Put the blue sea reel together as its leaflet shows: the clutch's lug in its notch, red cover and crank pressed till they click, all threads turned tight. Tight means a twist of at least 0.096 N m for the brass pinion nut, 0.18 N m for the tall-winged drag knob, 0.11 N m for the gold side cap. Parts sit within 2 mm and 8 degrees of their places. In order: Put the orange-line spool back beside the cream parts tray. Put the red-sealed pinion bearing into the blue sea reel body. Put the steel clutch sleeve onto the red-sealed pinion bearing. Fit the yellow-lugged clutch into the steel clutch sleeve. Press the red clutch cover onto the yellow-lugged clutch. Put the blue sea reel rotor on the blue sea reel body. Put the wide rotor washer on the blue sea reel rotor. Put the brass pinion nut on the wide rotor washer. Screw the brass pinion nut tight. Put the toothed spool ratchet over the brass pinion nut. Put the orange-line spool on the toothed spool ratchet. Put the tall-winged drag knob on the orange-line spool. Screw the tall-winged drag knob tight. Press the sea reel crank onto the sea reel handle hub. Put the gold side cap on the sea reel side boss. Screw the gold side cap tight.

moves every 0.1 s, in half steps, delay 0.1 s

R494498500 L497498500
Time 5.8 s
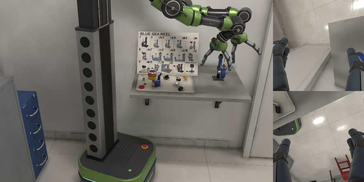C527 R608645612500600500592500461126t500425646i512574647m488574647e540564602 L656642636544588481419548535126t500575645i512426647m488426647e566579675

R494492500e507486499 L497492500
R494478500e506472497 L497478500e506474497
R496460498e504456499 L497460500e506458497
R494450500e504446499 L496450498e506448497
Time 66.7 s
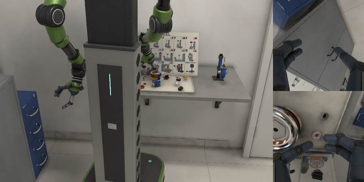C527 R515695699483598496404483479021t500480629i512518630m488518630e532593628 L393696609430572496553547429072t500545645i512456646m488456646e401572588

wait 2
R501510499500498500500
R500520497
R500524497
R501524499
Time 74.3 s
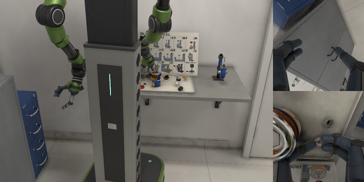C527 R516700697485599497404484478009t500487629i512513631m488513631e532592630 L393696609430572496553547429072t500545645i512456646m488456646e401572588

hold
R500496500
R501494501
R500492503
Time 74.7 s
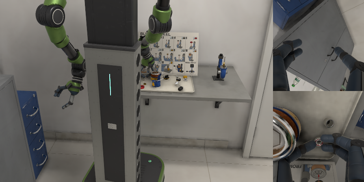C527 R516700697485599497404484478008t500487629i512512631m488513631e532592630 L393696609430572496553547429072t500545645i512456646m488456646e401572588

R501490504
R500486506t500502499i500498499
R501482507t500502499
R500484506m500499500
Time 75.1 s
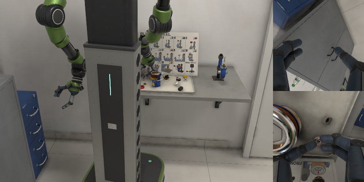C527 R515698698485599496404485478006t500488629i512511630m488511630e532592629 L393696609430572496553547429072t500545645i512456646m488456646e401572588

hold
hold
hold
hold
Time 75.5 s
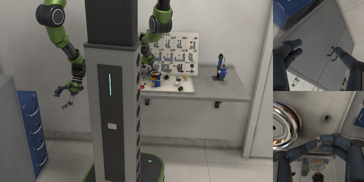C527 R515697699485599497404484478006t500488629i512511630m488511630e532593629 L393696609430572496553547429072t500545645i512456646m488456646e401572588

R500494500
R501488499
R501478499
R504470499500502500500
R514456495500506500500
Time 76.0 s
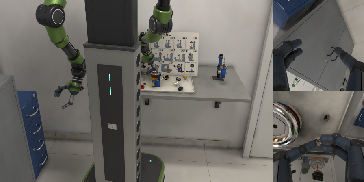C527 R515694699485599497404484478006t500488629i512511630m488511630e533593627 L393696609430572496553547429072t500545645i512456646m488456646e401572588

R530444491501510499500
R560428483502518496500
R592418473500526494500
R618418465499532493500
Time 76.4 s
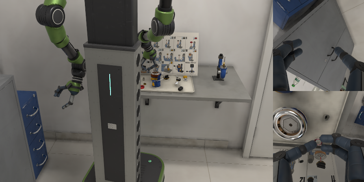C527 R522685697486599498402486485006t500488629i512511630m488511630e537594618 L393696609430572496553547429072t500545645i512456646m488456646e401572588

R632422460500536492500t500503499i500498500m500498499
R641432458499538490500
R645438457498540489500
R648444457498542486500
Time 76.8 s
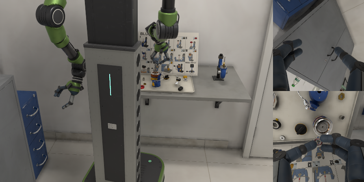C527 R543672691490599501401490505006t500488629i512511630m488511630e539595608 L393696609430571496552547429072t500545645i512456646m488456646e401572588

R648446457498544486500
R649450458498546486500
R650454457496546487500
R650456457495544486500
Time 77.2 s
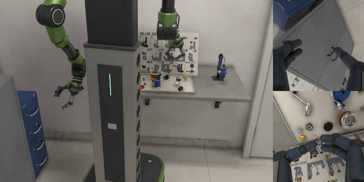C527 R568663685497600502405496530006t500488629i512511630m488511630e538594605 L393696609430572496553547429072t500545645i512456646m488456646e401572588

R650458457495544486500
R652458456495544486500
R652460456495542486500
R653464454495540486500
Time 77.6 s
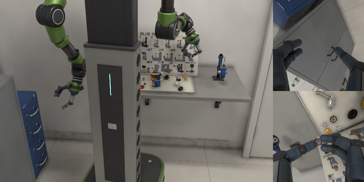C527 R593656678504600500415503553006t500488629i512511630m488511630e540595611 L393696609430572496553547429072t500545645i512456646m488456646e401572588

R653466457495538488500
R649468458495534488500
R639470459495530491500
R620478466495522491500
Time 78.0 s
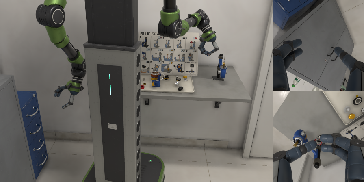C527 R618650671509600496429509569006t500488629i512511630m488511630e547594620 L393696609430571496552547429072t500545645i512456646m488456646e401572588

R600484470496518493500
R572494478497512494500
R549500485
R526502493499504499500
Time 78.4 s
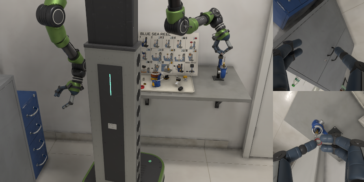C527 R634648667511599493436512576006t500488629i512511630m488511630e554592625 L393696609430571496552547429072t500545645i512456646m488456646e401572588

hold
hold
hold
R500502500497500503500
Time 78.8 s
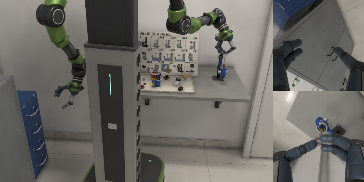C527 R636648666512599493437513577006t500488629i512511630m488511630e556592625 L393696609430571496552547429072t500545645i512456646m488456646e401572588

R500506500495500507500
R499510501497500508500
R500514500
R500522500
